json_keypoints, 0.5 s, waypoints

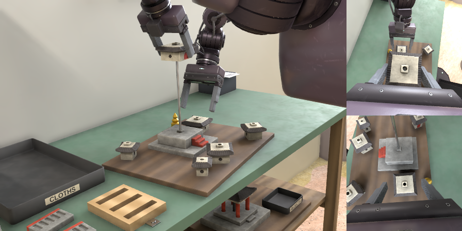R 576 -119 909, -16 47 -87, 95 32 0, 85. L 526 -1 1092, 14 -48 -87, -96 -28 0, 77. Base. Camera -252 654 1249, 74 -60 -31, -64 -76 -5
{"right": {"points": [594.8, -175.3, 1013.1, 526.4, -135.4, 908.8, 625.8, -101.8, 909.3]}, "left": {"points": [509.9, 56.6, 1195.6, 479.3, -14.5, 1091.7, 573.0, 12.4, 1091.5]}, "base": [0.0, 0.0, 0.000]}

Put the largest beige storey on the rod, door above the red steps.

{"right": {"points": [594.9, -175.1, 1013.1, 526.5, -135.3, 908.8, 625.8, -101.6, 909.2]}, "left": {"points": [510.0, 56.3, 1057.8, 482.4, -14.2, 954.0, 570.4, 11.1, 953.8]}, "base": [0.0, 0.1, 0.000]}
